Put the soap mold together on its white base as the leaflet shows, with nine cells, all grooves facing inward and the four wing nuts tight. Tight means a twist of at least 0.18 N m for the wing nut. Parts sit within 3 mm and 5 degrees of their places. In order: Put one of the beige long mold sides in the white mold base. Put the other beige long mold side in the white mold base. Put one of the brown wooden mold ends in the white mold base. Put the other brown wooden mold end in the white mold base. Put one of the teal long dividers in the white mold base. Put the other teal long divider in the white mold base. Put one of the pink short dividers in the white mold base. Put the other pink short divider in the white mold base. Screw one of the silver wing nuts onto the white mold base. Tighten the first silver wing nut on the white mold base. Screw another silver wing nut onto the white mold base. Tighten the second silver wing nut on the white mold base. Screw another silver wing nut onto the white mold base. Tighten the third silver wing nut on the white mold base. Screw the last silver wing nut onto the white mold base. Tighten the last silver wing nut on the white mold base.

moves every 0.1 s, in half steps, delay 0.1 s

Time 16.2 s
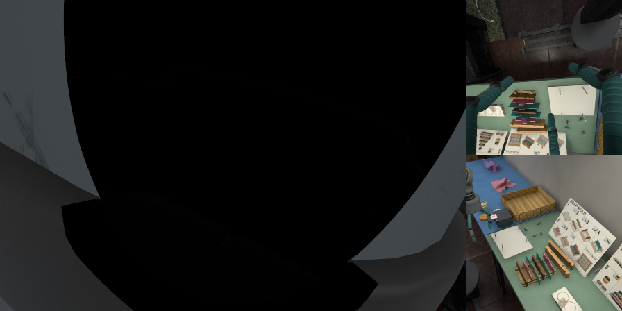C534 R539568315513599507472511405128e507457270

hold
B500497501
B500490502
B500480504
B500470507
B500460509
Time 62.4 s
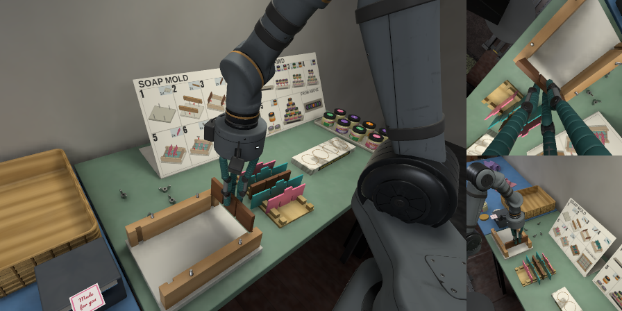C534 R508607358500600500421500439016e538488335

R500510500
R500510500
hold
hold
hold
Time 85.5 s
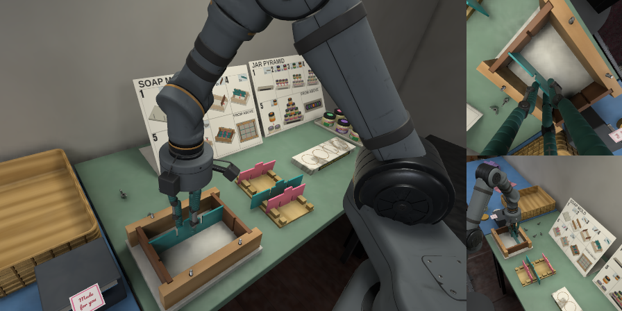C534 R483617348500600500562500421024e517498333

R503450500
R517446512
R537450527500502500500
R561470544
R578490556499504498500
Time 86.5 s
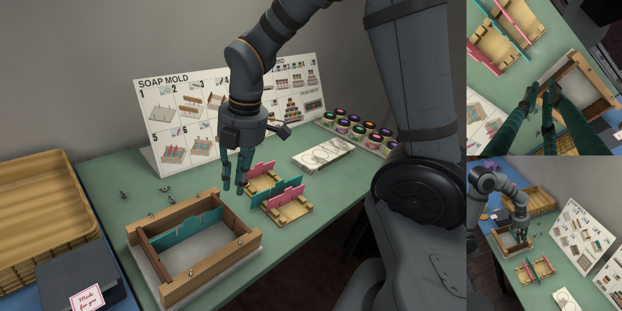C534 R511604368499600500559500419024e542490338

R583500562
R583500562500502500500
R584502561500504500500
R581508556502504499500
R568516550
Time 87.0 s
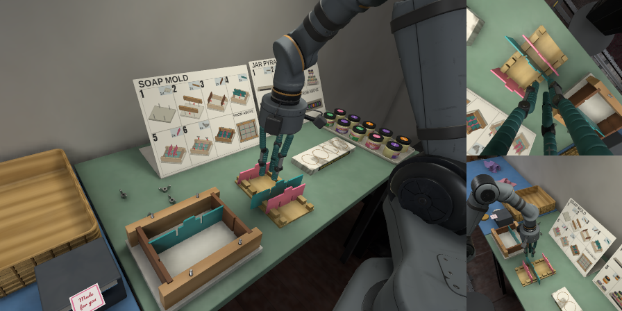C534 R534604384499600500556500417024e555491345

R542524530502502499500
R516528510
R501522502
R497514500
hold
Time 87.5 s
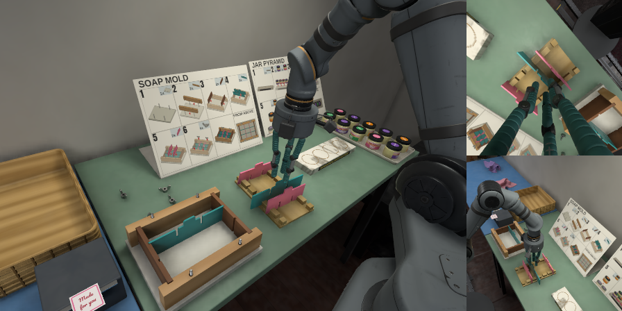C534 R542610389500600500555500417024e559495351

R499502498
hold
R500500500
hold
hold
R500510500
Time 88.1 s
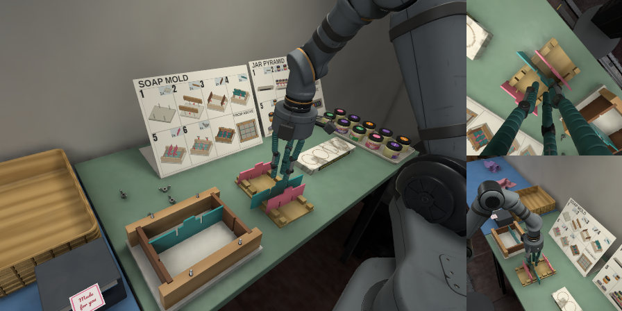C534 R542610389500600500555500417024e559495351

R500520500
R500534500
R500542500
R500540500
R500530500
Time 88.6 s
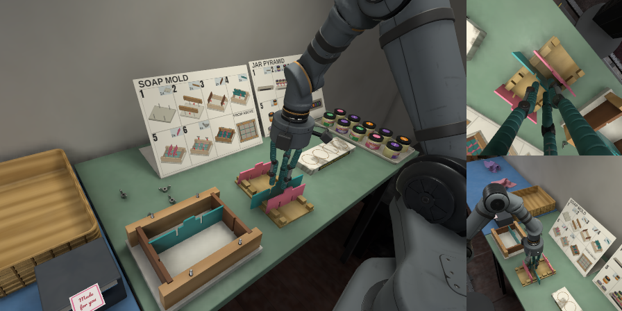C534 R542618389500600500555500417024e557498355

R500516500
hold
hold
R500500500500500500476
hold
hold
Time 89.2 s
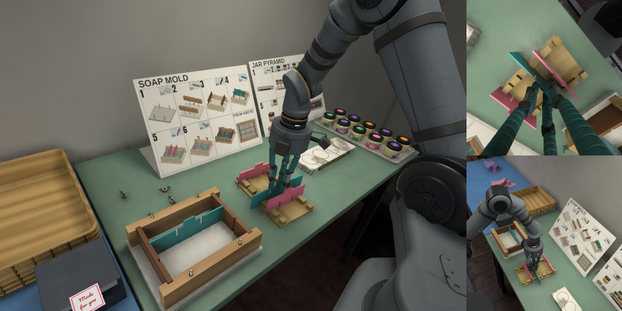C534 R541621389500600500555500417021e556500357

hold
hold
hold
hold
hold
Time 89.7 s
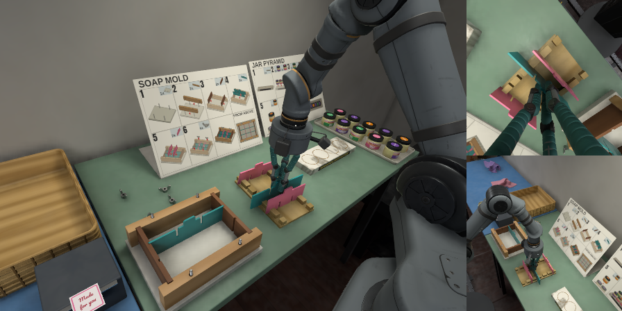C534 R541621389500600500555500417009e556500357

hold
hold
R500484500
R500468500
R500454500
R500446500
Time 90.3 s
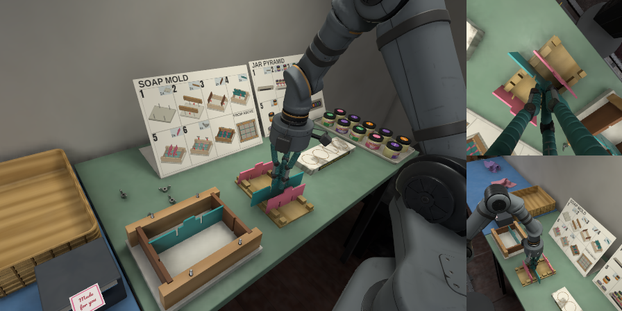C534 R541617389500600500555500417009e557497354

R500442500
R499440498
R491432492
R479428481499498498500
R457452455
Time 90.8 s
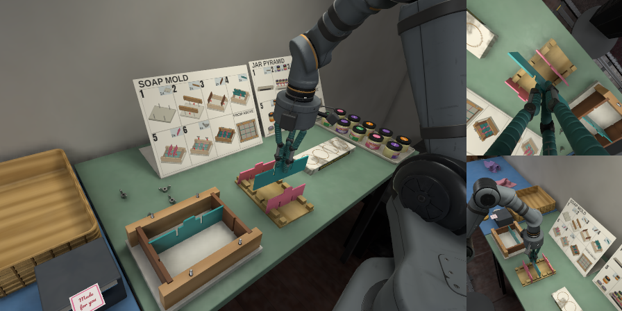C534 R541602389499600501555501417009e560491346

R435484434499496498500
R424500425
R425500422498496501500e474494467
R426500424
R429500424498498501500
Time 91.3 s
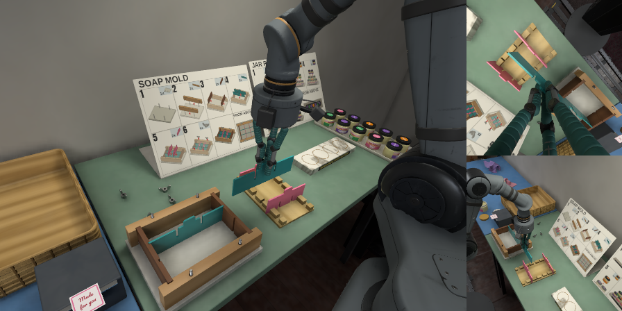C534 R524595372501600501558500418009e554486335

R424502425498496501500
R423500423
R426500424498496501500
R426500424
R427504425497496500500
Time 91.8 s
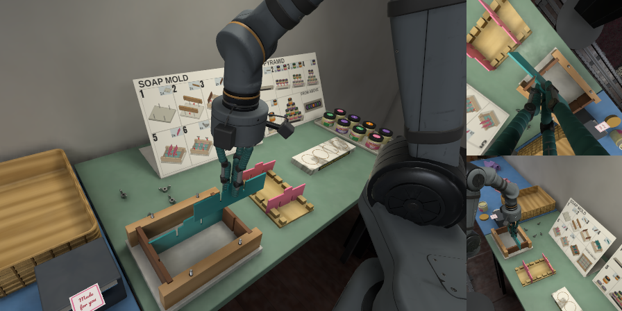C534 R502595350500600501560501420009e541485326

R433510433
R459522458498498501500
R485528484
R499522498
R501512502
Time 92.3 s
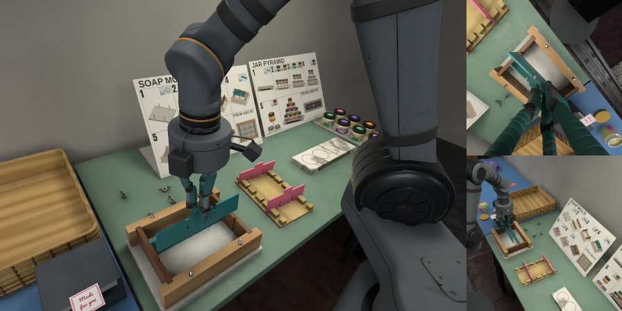C534 R491600338500600500562500421009e532487324

R500506500
hold
hold
R501500502
hold
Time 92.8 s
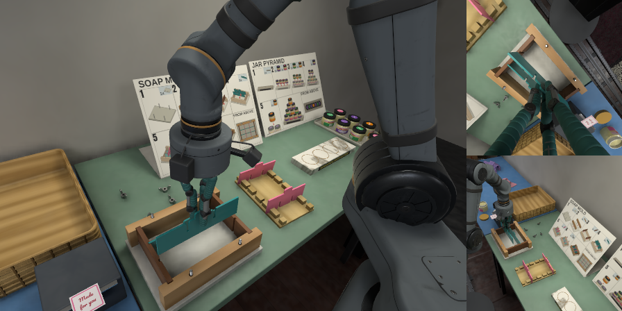C534 R491601338500600500562500421009e531487325

hold
hold
R500510500
R500518500
R500520500
R500516500
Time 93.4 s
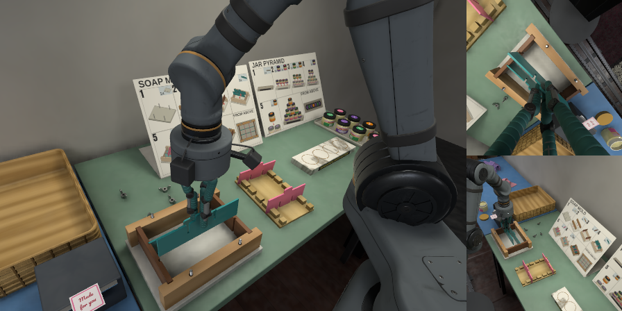C534 R491603338500600500562500421009e530488325

R500512500
R500510500
R500510500
R500510500
R500506500
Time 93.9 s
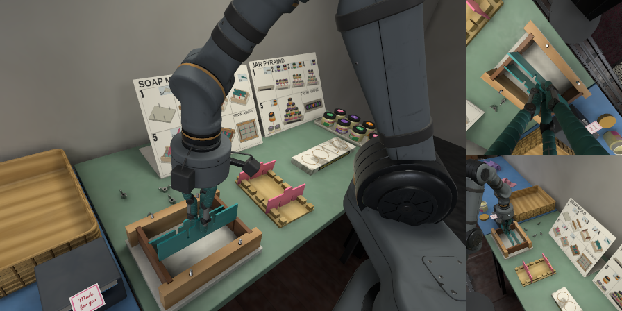C534 R491607338500600500562500421009e528489326

hold
hold
R501520502
R501538502
R500548500
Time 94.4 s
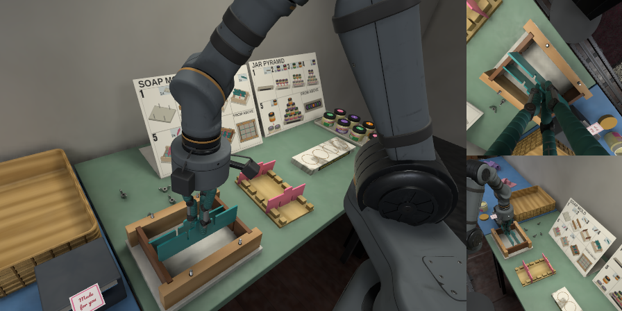C534 R491611339500600500562500421009e525491327

R500542500
R500530500
R500518500
hold
R500504500500500500515
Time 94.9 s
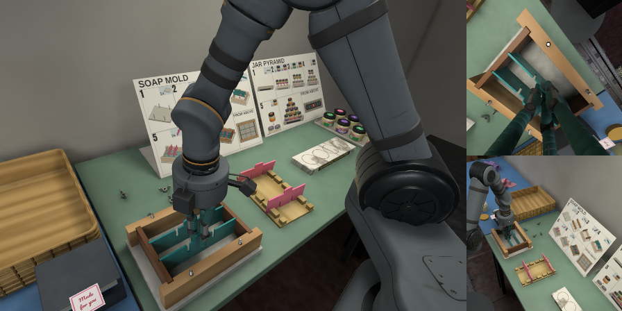C534 R491619339500600500562500421009e520495329

hold
hold
hold
hold
hold
